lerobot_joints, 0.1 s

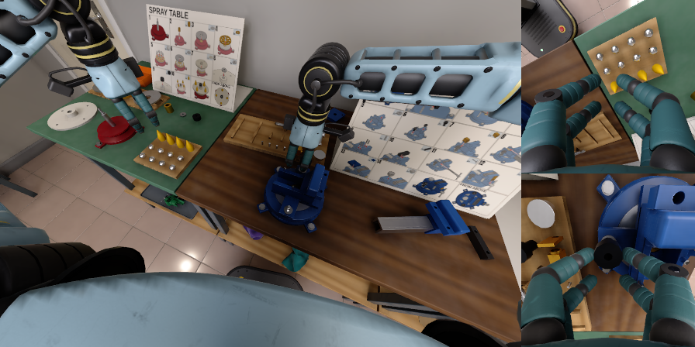R joints 116 21 -108 100 -68 79 83, 429 -31 92, 0 0 -100, -98 18 0, 28, tips 18 -22 131, 19 22 131, -19 22 131, -19 -22 131. L joints 106 77 -81 111 -77 112 89, 399 350 181, 0 0 -100, 62 79 0, 16, tips 19 17 131, 19 -16 131, -19 -16 131, -19 16 131. Torso joints 617. Base. Camera 123 15 455, 55 10 -83, 19 -98 0
{"right_j1.pos": 115.6, "right_j2.pos": 21.5, "right_j3.pos": -107.7, "right_j4.pos": 100.2, "right_j5.pos": -67.6, "right_j6.pos": 78.8, "right_j7.pos": 83.4, "right_grip.pos": 25, "right_thumb_x.pos": 18.5, "right_thumb_y.pos": -21.8, "right_thumb_z.pos": 131.3, "right_index_x.pos": 18.6, "right_index_y.pos": 22.5, "right_index_z.pos": 131.0, "right_middle_x.pos": -18.6, "right_middle_y.pos": 21.6, "right_middle_z.pos": 131.0, "right_ring_x.pos": -18.6, "right_ring_y.pos": -21.7, "right_ring_z.pos": 131.3, "left_j1.pos": 106.1, "left_j2.pos": 76.6, "left_j3.pos": -80.7, "left_j4.pos": 110.8, "left_j5.pos": -77.0, "left_j6.pos": 111.5, "left_j7.pos": 88.9, "left_grip.pos": 14, "left_thumb_x.pos": 18.8, "left_thumb_y.pos": 16.6, "left_thumb_z.pos": 131.0, "left_index_x.pos": 18.6, "left_index_y.pos": -15.6, "left_index_z.pos": 130.7, "left_middle_x.pos": -18.6, "left_middle_y.pos": -16.0, "left_middle_z.pos": 130.8, "left_ring_x.pos": -18.6, "left_ring_y.pos": 15.7, "left_ring_z.pos": 130.9, "t1.pos": 616.8, "forward.pos": 0.0, "left.pos": 0.0, "turn_left.pos": 0.0}

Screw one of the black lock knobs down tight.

{"right_j1.pos": 117.6, "right_j2.pos": 21.0, "right_j3.pos": -110.4, "right_j4.pos": 99.0, "right_j5.pos": -65.8, "right_j6.pos": 77.2, "right_j7.pos": 108.3, "right_grip.pos": 10, "right_thumb_x.pos": 18.5, "right_thumb_y.pos": -16.5, "right_thumb_z.pos": 130.2, "right_index_x.pos": 18.6, "right_index_y.pos": 16.4, "right_index_z.pos": 130.0, "right_middle_x.pos": -18.6, "right_middle_y.pos": 15.3, "right_middle_z.pos": 129.3, "right_ring_x.pos": -18.6, "right_ring_y.pos": -14.5, "right_ring_z.pos": 129.6, "left_j1.pos": 106.1, "left_j2.pos": 76.6, "left_j3.pos": -80.7, "left_j4.pos": 110.8, "left_j5.pos": -77.0, "left_j6.pos": 111.5, "left_j7.pos": 88.9, "left_grip.pos": 14, "left_thumb_x.pos": 19.3, "left_thumb_y.pos": 15.8, "left_thumb_z.pos": 131.1, "left_index_x.pos": 18.6, "left_index_y.pos": -16.0, "left_index_z.pos": 130.8, "left_middle_x.pos": -18.6, "left_middle_y.pos": -16.3, "left_middle_z.pos": 130.9, "left_ring_x.pos": -18.6, "left_ring_y.pos": 16.1, "left_ring_z.pos": 131.0, "t1.pos": 616.9, "forward.pos": -0.1, "left.pos": 0.0, "turn_left.pos": 0.0}
